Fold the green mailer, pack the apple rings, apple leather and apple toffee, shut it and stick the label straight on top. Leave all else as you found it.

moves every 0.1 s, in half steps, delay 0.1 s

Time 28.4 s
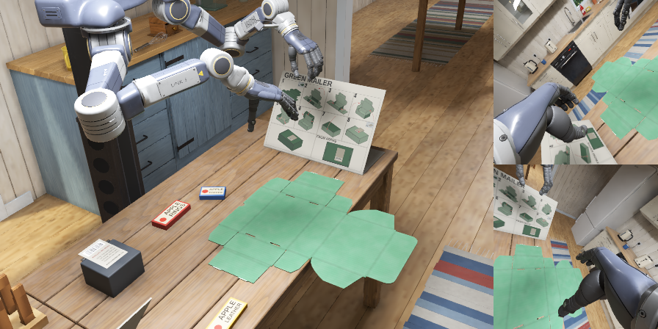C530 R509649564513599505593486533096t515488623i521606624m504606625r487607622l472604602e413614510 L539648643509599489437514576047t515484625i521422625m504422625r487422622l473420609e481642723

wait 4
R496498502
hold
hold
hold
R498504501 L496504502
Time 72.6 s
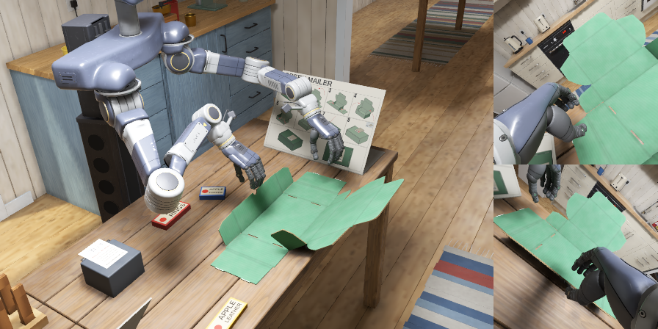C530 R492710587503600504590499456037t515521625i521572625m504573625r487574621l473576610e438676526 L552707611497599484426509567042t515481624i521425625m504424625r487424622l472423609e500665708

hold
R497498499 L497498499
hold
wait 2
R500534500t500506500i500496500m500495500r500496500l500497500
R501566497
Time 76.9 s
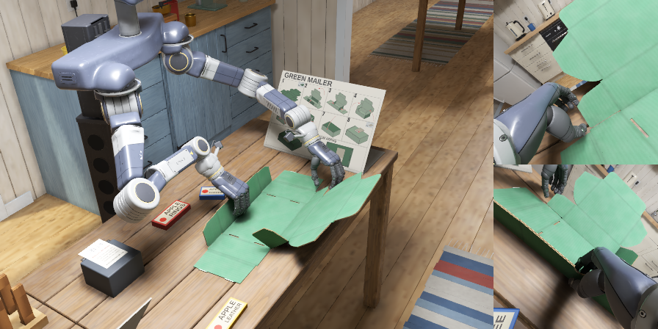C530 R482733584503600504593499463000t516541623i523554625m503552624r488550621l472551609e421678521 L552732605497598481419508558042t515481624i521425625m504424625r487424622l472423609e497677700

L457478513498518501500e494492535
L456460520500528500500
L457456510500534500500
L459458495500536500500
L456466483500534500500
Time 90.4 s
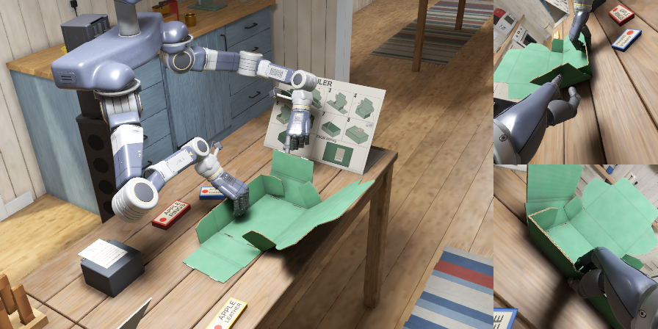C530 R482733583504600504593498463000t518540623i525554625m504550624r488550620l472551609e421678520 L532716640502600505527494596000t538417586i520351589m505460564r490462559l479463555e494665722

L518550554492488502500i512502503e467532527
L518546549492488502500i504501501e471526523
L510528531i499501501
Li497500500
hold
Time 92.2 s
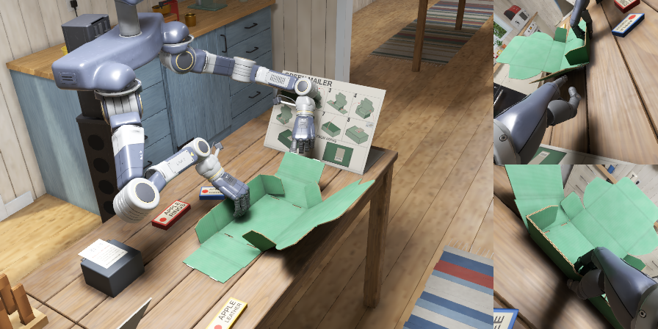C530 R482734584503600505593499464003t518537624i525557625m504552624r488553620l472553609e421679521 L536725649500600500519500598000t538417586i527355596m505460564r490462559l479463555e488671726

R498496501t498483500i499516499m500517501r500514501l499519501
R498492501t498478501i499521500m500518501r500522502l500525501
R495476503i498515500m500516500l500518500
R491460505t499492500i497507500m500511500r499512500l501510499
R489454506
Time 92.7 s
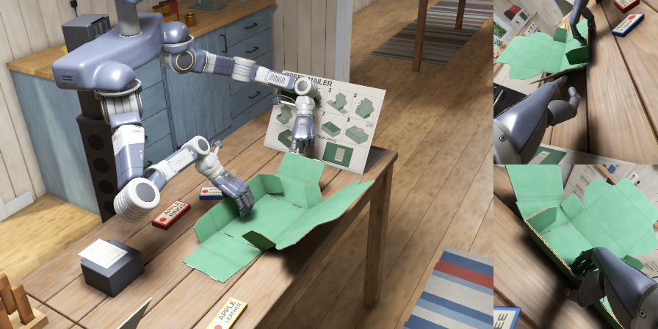C530 R482730585502600505593500464048t516515625i523580625m504576625r488577622l472580610e422678520 L536725649500600500519500598000t538417586i527355596m505460564r490462559l479463555e488671726

R489452506t499499500l501502500
R489452506r500501500e517492502
R490452508e522490502
R490452508
R489454501499498503500 L498500501
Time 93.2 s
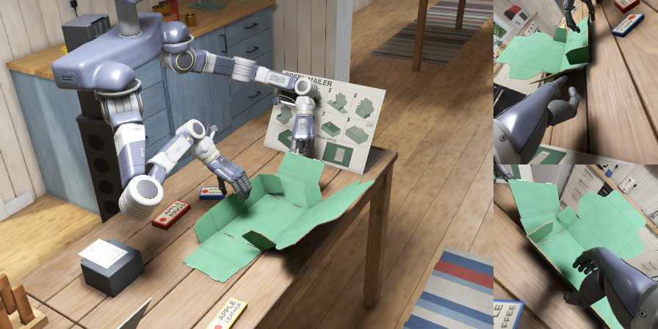C530 R479717587502600505593499464052t515513624i521580625m504580625r487581621l473583609e426676521 L536725649500600500520500598000t538417586i527355596m505460564r490462559l479463555e488671726

R491464475495482512500
R494472448492464523500
R495476434490456528500m500501500
R495476434492454527500
R501480436496454523500
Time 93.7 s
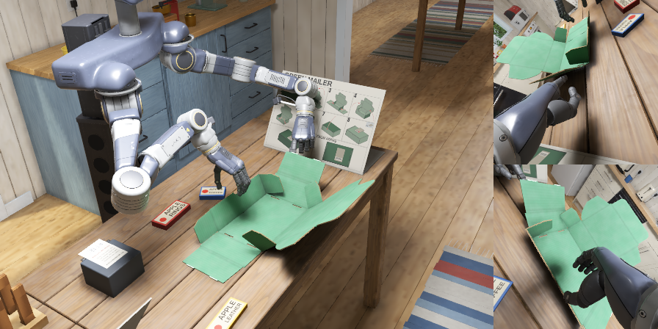C530 R477708575485599497598515489052t515513625i521580625m504580625r487581621l473583609e416661512 L536725649500600500520500598000t538417586i527355595m505460564r490462559l479463555e488671726

R507482434498454517500
R513486433502452508500
R521490431507452501500
R528494427511450494500
R535496426515450490500
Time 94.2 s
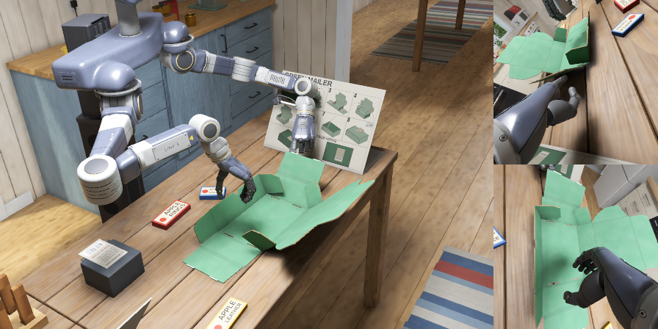C530 R481704556479597490592523532053t515513625i521580625m503580625r487581621l473583609e402656510 L536725650500600500519500598000t538417586i527355595m505460564r490462559l479463555e488671726

R539498426517450486500 Li500499499
R540498428517450486500
R539498426517450486500e531518503
R537500431516452487500e545512503
R522500458509470491500e538506502 Li500501500
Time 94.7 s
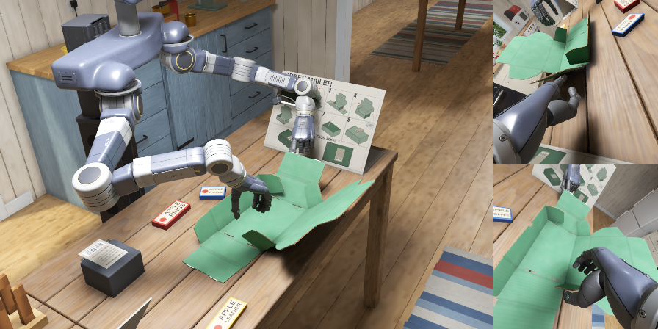C530 R492704536494600501569504572053t515513625i521580625m503580625r487581621l473583609e405662511 L536725649500600500519500598000t538417586i527354594m505460564r490462559l479463555e488671726

hold
R498498501499498498500 Li500502502
hold
hold
R493520504
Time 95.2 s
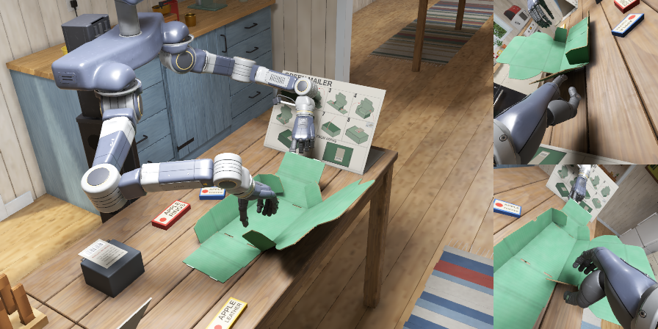C530 R494704533497600503562500579053t515513625i521580625m503580625r487581621l473583609e407662512 L536725650500600500519500598000t538417586i527356596m505460564r490462559l479463555e488671727

R488538507
R486542508
R486538508
R487538509e489516506
R489538509
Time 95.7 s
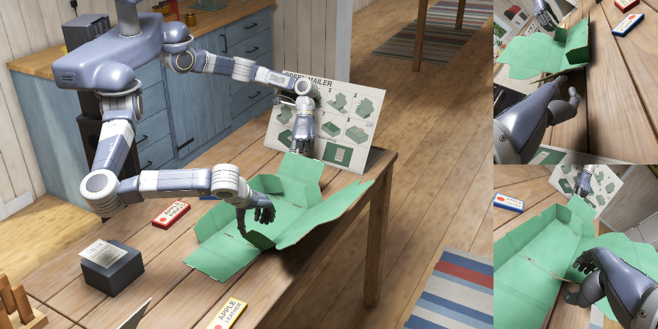C530 R492712534496600503562500578053t515513625i521580625m503580625r487581621l473583609e404668513 L536725649500600500520500598000t538417586i527357597m505460564r490462559l479463555e488671726

R489538509
R489536509
R492520507
hold
R498500501
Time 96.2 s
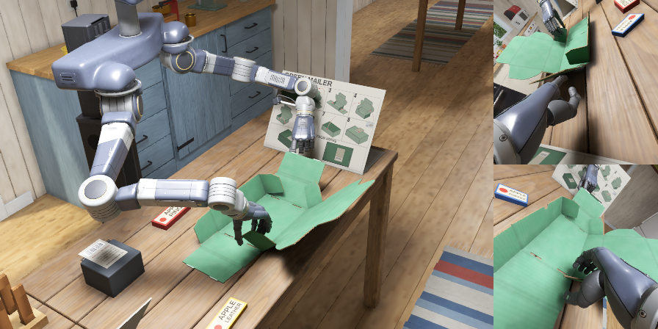C530 R490722536496600503562500578053t515513625i521580625m503580625r487581621l473583609e401672515 L536725649500600500520500598000t538417586i527357597m505460564r490462559l479463555e488671726

hold
Rt500504500i500496500m501496500r500496500l500497500
Rt500505500i500495500r500495500l500496500
R499498503t500505500i500495500m500496500r500495500l500496500
Rt500505500i500495500m500496500r500495500l500496500
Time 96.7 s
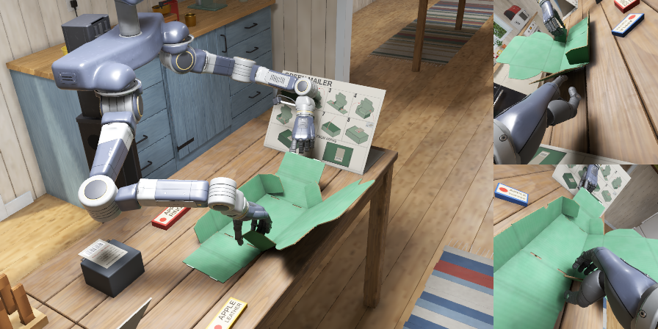C530 R490722536496600503562500578047t515516625i521577625m504577625r487577621l473580609e401672515 L536725649500600500520500598000t538417586i527357597m505460564r490462559l479463555e488671726

Rt500504500i500496500m500496500r500495500l500496500
Rt500504500i500496501m500496501r500495500l500496500
Rt500504500i500496501m500496501r500495500l500496500
Rt500505500i500495500m500495500r500495500l500496500
Rt500505500i500492500m500494500r500495500l500495500
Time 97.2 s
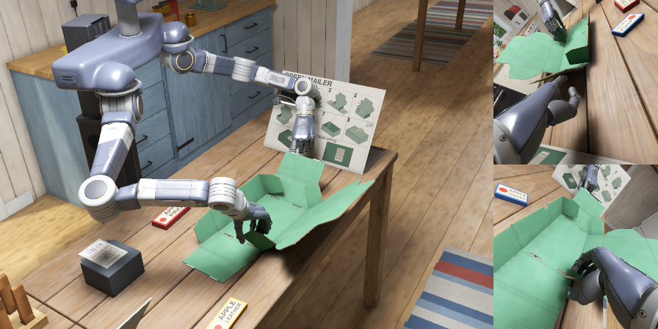C530 R490722536496600503562500578033t515523625i521570626m504571626r487569621l472573609e401672515 L536725649500600500520500598000t538417586i527357597m505460564r490462559l479463555e488671726

Rt500505500i500493500m500494500r500495500l500495500
Rt500505500i500493500m500495500r500495500l500495500
Rt500505500i500493500m500494500r500495500l500495500
Rt500505500i500493500m500494500r500495500l500495500
Rt500505500i500493500m500494500r500495500l500494500
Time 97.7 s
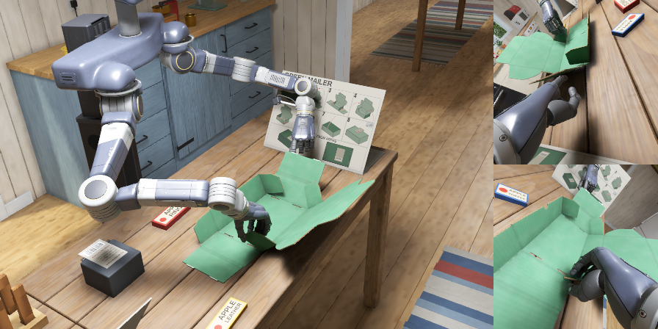C530 R490722536496600503562500578017t515530625i521560626m504563626r487562621l472566609e401672515 L536725649500600500520500598000t538417586i527357597m505460564r490462559l479463555e488671726

Rt499505500i500493499m500494500r500495500l500494500
Rt500501500m500494500r501500500l500494500
Rm500494499l500494500
Rt501510497i499496498m500498498r500498499
Rt502526490i499489495m500496497r500497499l501498499
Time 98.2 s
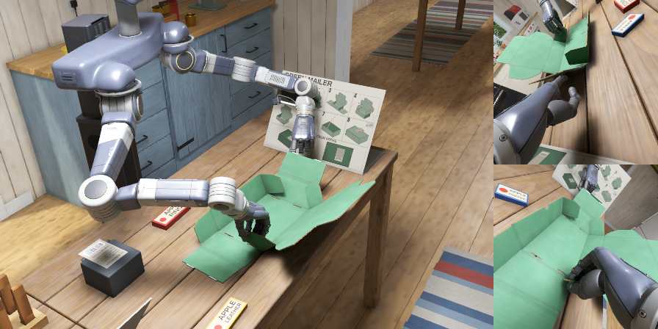C530 R490722536496600503562500579005t515532625i521550625m504553626r488559622l472557610e402672515 L536725649500600500520500598000t538417586i527357597m505460564r490462559l479463555e488671726

Rt504537482i498483492m500493496r500496498l501497499
Rt505537481i498481490m501490495r500496498l501497499
Rt504535482i497480490
R500500500i497479489
hold
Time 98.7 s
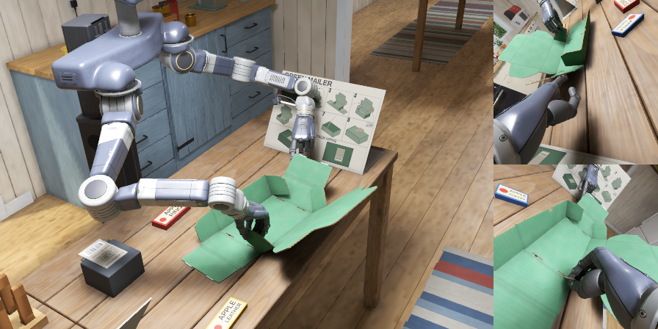C530 R490722536497600503562500579000t515538624i521550625m505553625r487555620l472554609e402672515 L536725650500600500520500598000t538417586i527357597m505460564r490462559l479463555e488671726

hold
R499500503
hold
R499500503
R501500502
hold
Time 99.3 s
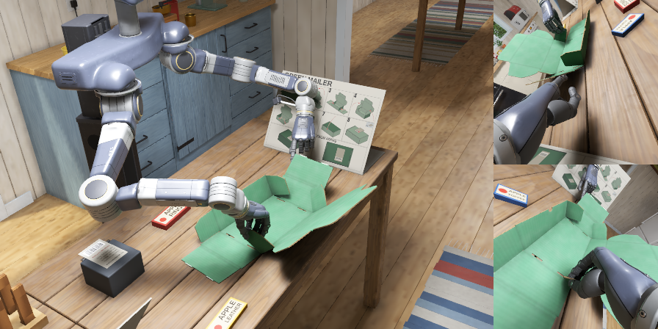C530 R490722537496600503562500579000t515538624i522549625m505553624r487555620l472554609e402672515 L536725649500600500520500598000t538417586i527357597m505460564r490462559l479463555e488671726

Ri497478488r501499500
R499502503500502500500
hold
R499500503
R499502503 L499496498
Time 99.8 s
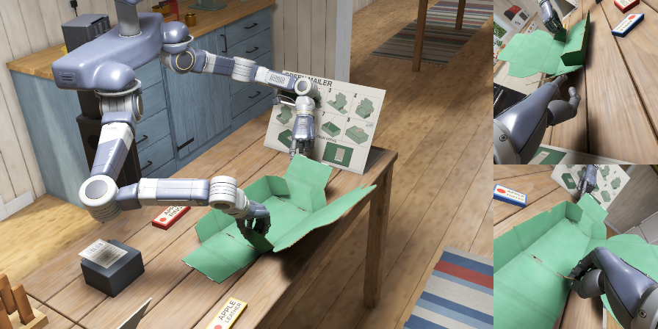C530 R490722537497600503563500578000t515538624i521550625m505552624r488555620l472554609e402672515 L536725650500600500520500598000t538417586i527357597m505460564r490462559l479463555e488671726

R499504510 L498484485502504499500
R498506517498500496500 L498472471505508497500
R497510520497500495500m499493497r500498499 L499466464508510498500
R495510521495500496500e495502503 L498466463508510498500
R495512519495500496500e492502502 L496468463508510498500i499499499
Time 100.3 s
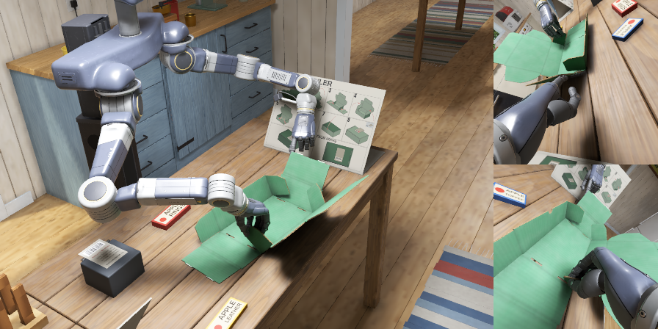C530 R490723541499600501563500578000t516539624i521550625m504551624r488553620l473553609e400673516 L536718642502600505526494596000t538417586i527357597m505460564r490462559l479463555e494666721

R493514516493500492500t503533482i497476487m501495497 L493470467508508498500
R487518514491498489500 L490472469506506499500i498499498
R484520513491498487500 L485474469506504499500
R486520512491500487500t502532483i497474486 L483478468504502498500i500498498e515478482
R488520511489500488500 L478482469504502498500i502499499
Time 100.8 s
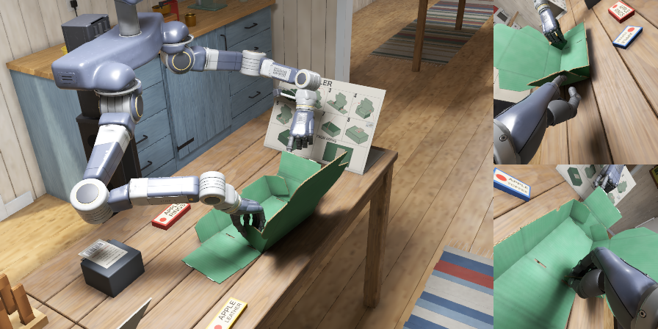C530 R488726545510599492562500578000t516540623i521551626m504551623r488553619l473553609e393677519 L533711634504599511531488594000t538417586i525356596m505460564r490462559l479463555e499660715

R487520509489500488500 L476484470i503500501
R487520509491500487500 L478486473502500499500i504500501
R490520508495500491500 L487490484502500499500
R496518505498500496500 L493494495i501500499
R496518502497500499500t502531484i497473485m500495499 Li498495494
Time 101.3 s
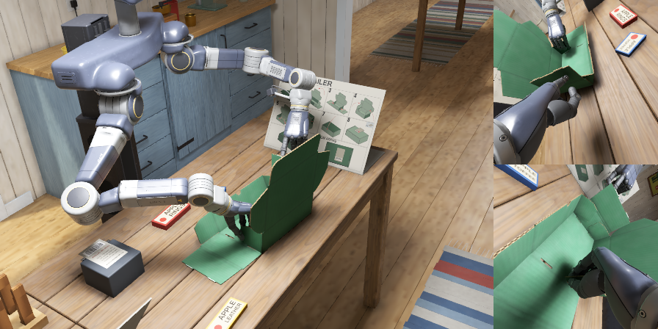C530 R486731546519597485563500578000t516540623i521551626m504552623r488553619l473553609e386681523 L529708628505599513531486594000t538417586i529358599m505460564r490462559l479463555e501657712

R496520502497500499500 Li496495494
R498520501499500498500 Li494495493
R498518501499500498500 Li495496493
R497518499 Li498496493
Rt504534481i498479489m501493495 Li503497495
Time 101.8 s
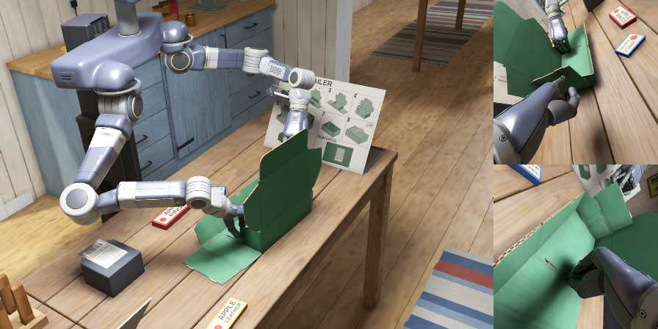C530 R486733546522596483563499578000t515540623i521551626m504552625r488553619l473553609e385682525 L528708629505599513531486594000t538417586i522354594m505460564r490462559l479463555e501657712

Li507496494
Li511497494
Li511497494
Li509497494
Li502496493
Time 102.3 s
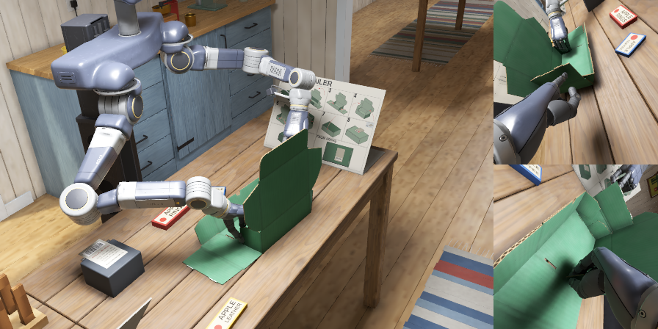C530 R486733546521596483563500578000t516541623i520552626m505552624r488553619l473553609e385682525 L529708629505599513531486594000t538417586i534352590m505460564r490462559l479463555e501658712

Li494496494
Li488499498
L497502486500502500500i488500501
L495506466i488502502
L494510453500506500500i494502502
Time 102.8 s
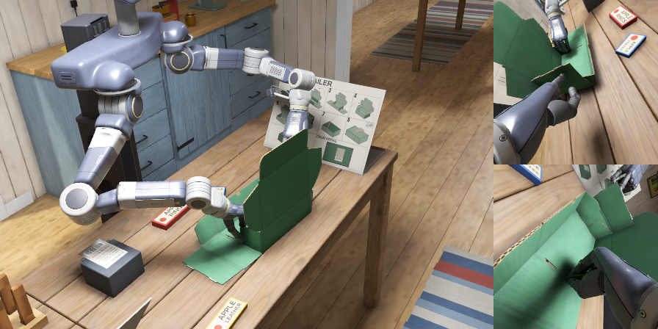C530 R486733546521596483563500578000t516541623i520552626m505552624r488553619l473553609e385682525 L528709625505599513532486594000t538417586i520351590m505460564r490462559l479463555e502658710

L494510448498510501500i502505506
L497510449496516502500i511508509e513502454
L501510452496522502500i511510510e514498447
L503508464498520501500i511508508
L499506482i511504504
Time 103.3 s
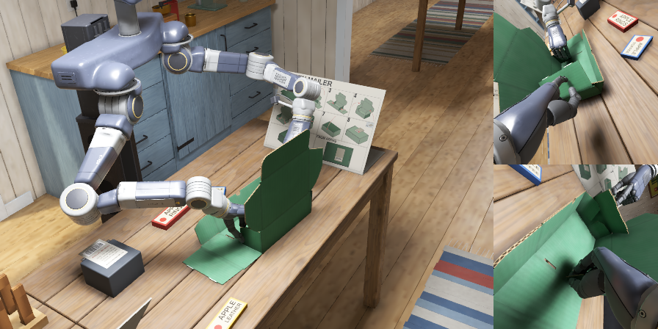C530 R486733546521596483563500578000t516541623i520552626m505552624r488553619l473553609e385682525 L528711613504599509546490588000t538417586i528363602m505460564r490462559l479463555e505659697

L496504497499504498500
Li504496496
Li496491491
Li489488486
L496500497t500519520i489517514m500502521r500503519l501503514
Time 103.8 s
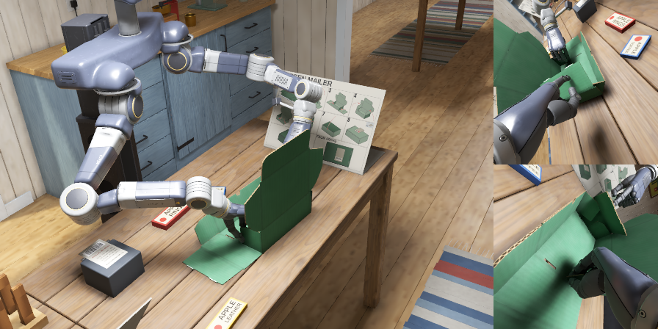C530 R486733546521596483563499578000t516541623i520552626m505553624r488553619l473553609e385682525 L528711613505600508547491588000t538417586i529356596m505460564r490462559l479463555e505659697

L491498491500500500500t483565538i491572530m499471556r498477555l499494541
L485494485498502501500t484571533i495576527m499448556r497450558l495465552
L481496483496502502500t481559515i498554507m499455532r498444537l494443536
L480492481496502502500t488531502i500511500l496454511
L480492481496502502500i501483501m500484501r500486500l497475497
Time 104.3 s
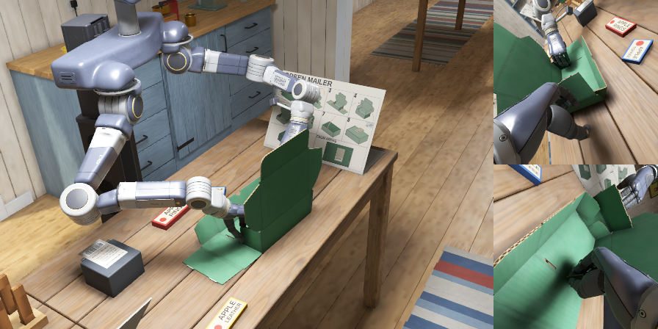C530 R486733546521596483563499578000t516541623i520552626m505553624r488553619l473553609e385682525 L524710609504600506548493587055t518495625i520432625m504418624r488411622l473415610e505660696

R497516499 L478492480496502502500i501476501m500483501l499490497
L478492480495502503500i501482500m500483501r500497500l500496499
L478494480495500503500m500488500l500499500
L477496483496496505500i501494499l500499500e500502500
L474496487496490505500e499502510
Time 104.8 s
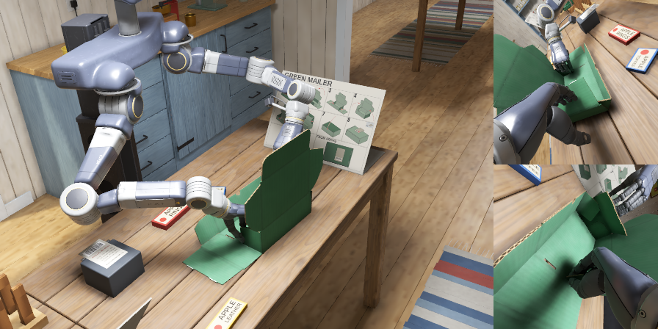C530 R486733547521596483563499578000t516541622i520552626m505553624r488553619l473553609e385682525 L519708604501600501548499588078t515500625i521409626m504404625r488406622l473406607e505661695

L474498494496482505500i500495499m500494500e495504523
L472502499496472505500m500496500e491510533
L472504507497462506500
L471506509497454506500i501496500m501499500
L470508512496452505500m501501500
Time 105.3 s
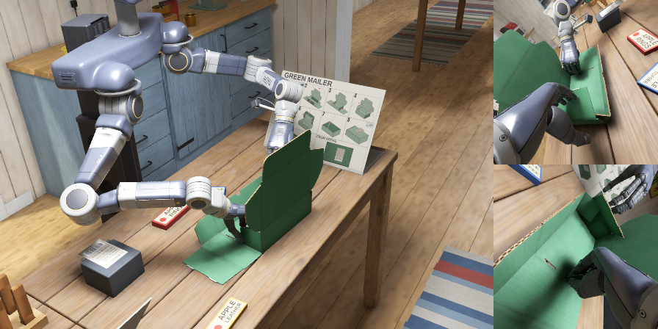C530 R486733547521596483563499578000t516541622i520553626m505553624r488553619l473553609e385683525 L512708604497600497525504597082t515500625i520407625m504400625r488406622l473406607e503663703

L469508510493452504500m500505500
L470508508492450502500m500506500e480504543
L471510505491450500500
L472512504487456498500i502500500
L474516503482462496500m500501500
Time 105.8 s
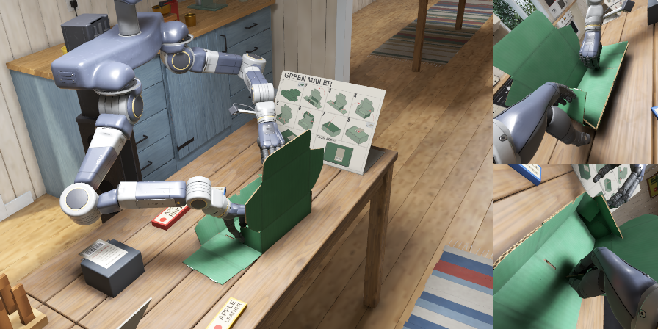C530 R486733547522596483563499578000t516541622i520553626m505553624r488553619l473553609e385682525 L505710606500599486475514596080t515500625i520404625m504406625r488406622l473406607e496668716

L476520502476470493500i502502500
L479524503469478490500i502503500
L482528501464486485500
L484526500465492483500i502505501
L487516498478498489500i502505501
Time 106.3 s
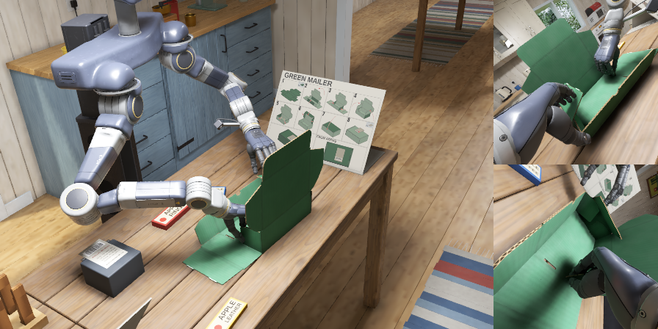C530 R486733547522596483563499578000t516541622i520553626m505553624r488553619l473553609e385682525 L501715606515590458461544581080t515500625i521403625m504406625r488406622l473406607e472691725

Li502506501
L499506498
Li501506501
hold
Lt500501500i500506501l500501501
L499506498502502499500t500493500i499512500m500509500r500509500l500509502
L503506496502506499500t500490500i499513500m500512500r500511500l500511502
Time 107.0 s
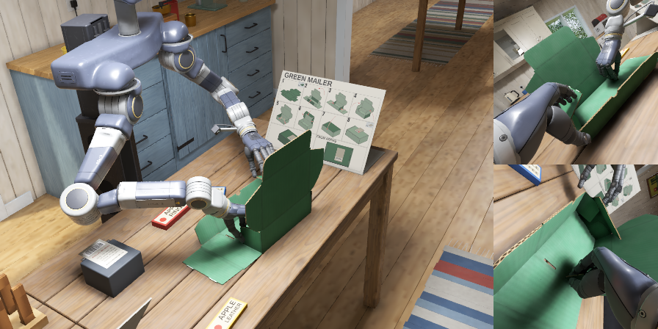C530 R486733547522596483563499578000t516541622i520553626m505553624r488553619l473553609e385682525 L500715605516587454462548579079t515500625i522405625m504407625r488406622l473407608e469692726

L504508495501508497500t500490500i500513501m500512500r500511500l500513501
L506510494499508498500t500491500i500514501m500512500r500512500l500510500
L504510495499508498500t500491500m500505500r500510500l500504500
L507510496502508499500t500503500m500506500r500505500l500503500
L506508494499508498500t500502499i500499499m500501499r500502500l500501500
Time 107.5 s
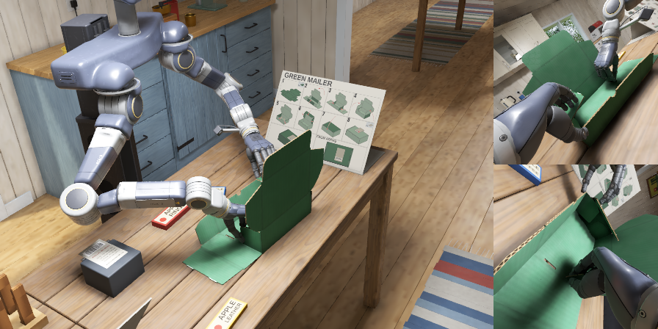C530 R486733547522596483563499578000t516541622i520553626m505553624r488553619l473553609e385682525 L501715604515586451468551580051t515486625i521419626m504423626r488425622l473423609e475686727

L508508493499508498500t501486498i500506499m500504499
L506508494499508498500t502467493i500515498m500509498r500501500
L508506493499508498500t503460489i500520497m500511498r500501500l500501500
L509506495499510498500t502474491i500516497m500508498
L507506496499512498500t500488496i500513497
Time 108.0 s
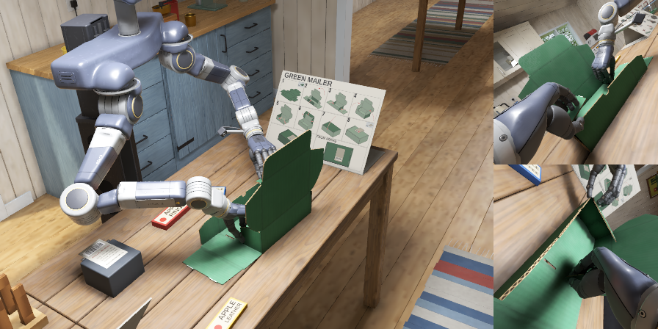C530 R486733547522596483563499578000t516541622i520553626m505553624r488553619l473553609e385682525 L503716602512584448476553581008t518456617i521432624m504434623r488426622l473424609e483678726

L509506495497512499500t496528508i500492502m500492503
L509506495498510501500t496533508i500489503
L507506496500506500500t496535505i501487502
Lt498519501i501493500m500498500
Li500499500
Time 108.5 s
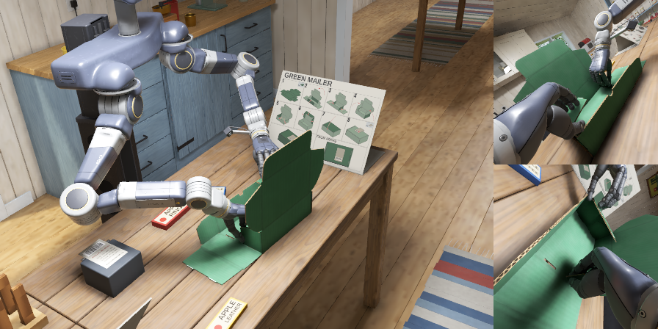C530 R486733547522596484563499578000t516541622i520553626m505553624r488553619l473553609e385682525 L504716600508583445483555581035t515476624i521425626m504428625r488427622l473425609e491668724

Lt499515501i500503500
R500500500500500500500 L500500500500500500500
Lt500516500i500504499
hold
R498502501 Lt501509499
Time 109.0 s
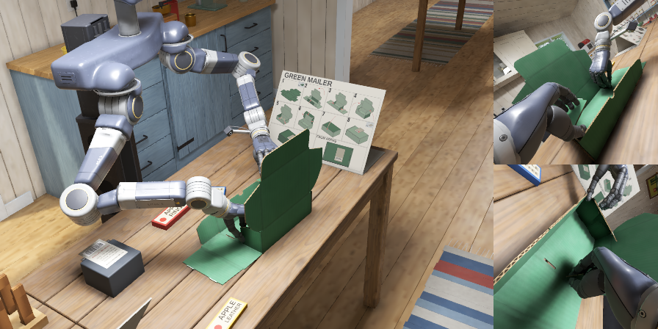C530 R486732546522596484563499578000t516541622i520553626m505553624r488553620l473553609e385683525 L504715599507583445483556581043t514484625i521426625m504427625r488427622l473425609e492667724

Lt501507500i499502500
R498504501 L501510506500502500500t501505500
R498510501 L505520509500506500500t501504500
R496514502499500503500 L509524511502508499500t501503501
R496520500500500504500t504532483m500491496 L506520511t501504501
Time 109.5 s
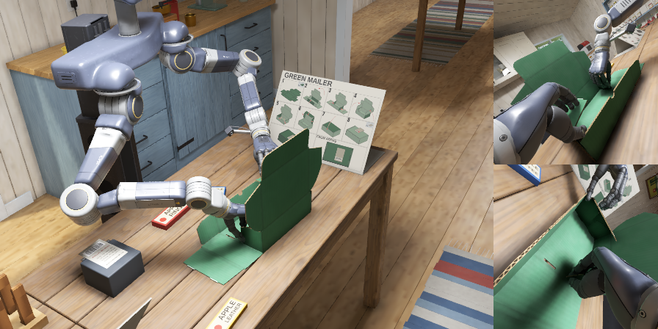C530 R486732547522596484563499578000t516541622i520553626m505553624r488554620l473553609e385683525 L504716600505582444486557581040t514482624i521426625m504427625r488427622l473425609e495661722

R496522500 L504516507t501506501i500503500
R496522500
Li501504499
Li501505499
hold
hold
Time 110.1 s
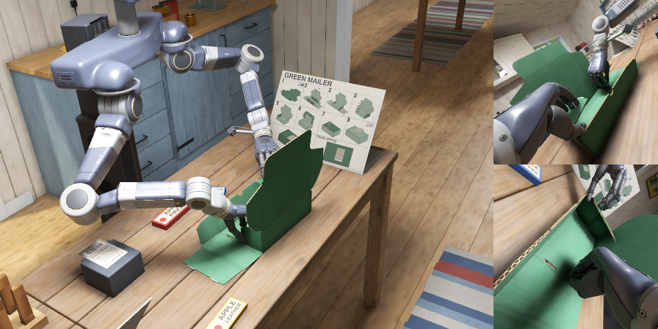C530 R486733547522596484563499578000t515541622i520553626m504553624r488554620l473553609e385683525 L504716601505583444487556582038t516479625i521426625m504427625r488427622l473425609e496660722

L505514504502498499500i500505500
Lt499508500
L505514504502498499500i499506499
hold
hold
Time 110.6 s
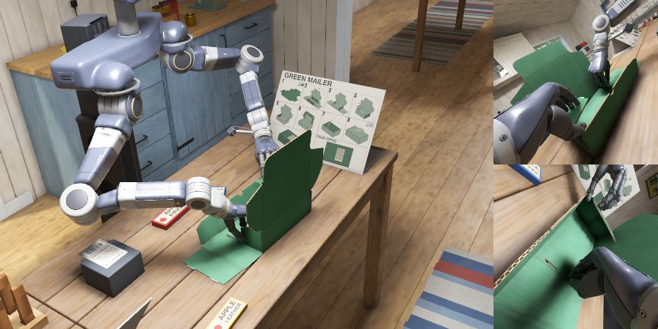C530 R486733547522596484563499578000t515541622i520553626m504553624r488554620l473553609e385683525 L505716601505583444487556582037t516479624i521427625m504427625r488427622l473425609e495661722

L505508502515492503500t498511500i500502500m500498500r500498500l500497500
L506502499529486507500t498521499i500492500m500490500r500489500l500489500
L504494498534484508500t499531497i499481500m500482500r500481500l500482498
L502492499534482508500t500532496i499476499m500483500l500485497
L501494502532482508500t500530495i499481499m500490500r500491499l500492498
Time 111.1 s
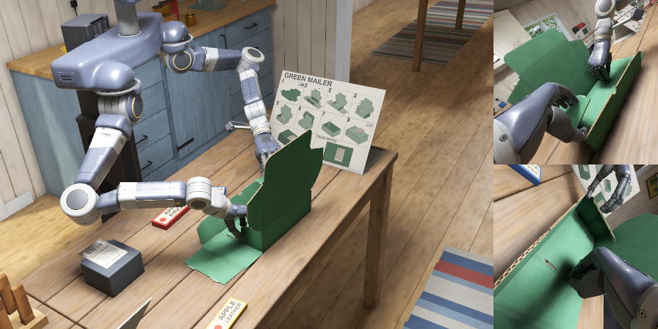C530 R486733547522596484563499578000t515541622i520553626m504553624r488554620l473553609e385683525 L505715600505592461476539589064t516492625i521414626m504413625r488412622l472410609e496662720

R496520497498500505500 L501494506526484506500t500524495i500488499
L500494509522486506500t496521494i501500500
L496500509516488505500t497501500i501507501m500502500r500499500
L492500507511488503500t499477503i500514502m500506500
L491502505505488502500t501458503i500519502m500509500
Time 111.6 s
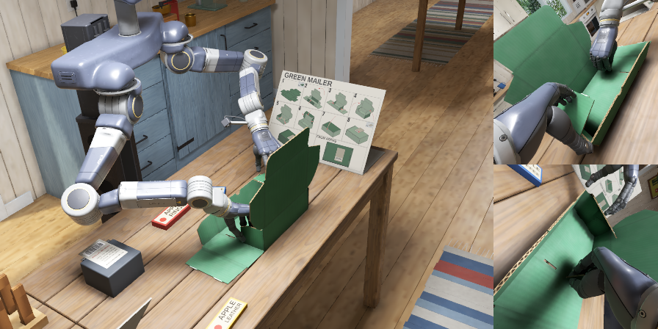C530 R486733548521596483562500578000t515541623i520552626m504553624r488555620l473555609e386683525 L504714602504598480462520590081t515503624i521405625m504409625r488406621l472405607e499663714

L491504505503490501500t502460497i500521500m500509499
L492504507501490502500t500511499i501496499m500495500
L492504507500490500500t499525499i501488498
L490504508497492499500t499528499i500485499
L489506506492494498500t500510499i500491499
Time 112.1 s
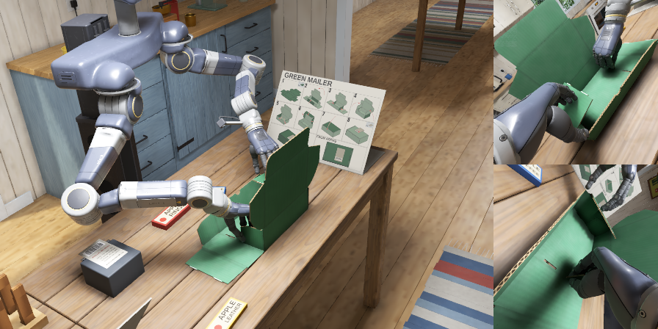C530 R486733548521596483562500578000t515541623i520552626m504553624r488555620l473555609e386683525 L502714604506598480454520586078t515499624i521406625m504407625r488406621l472405607e496669715

L490510508487496493500t500501500
L491514509477500488500i500499500
L491516512470504482500t500498500i500504500
L491520512464508481500i500505501
L490520510464508481500
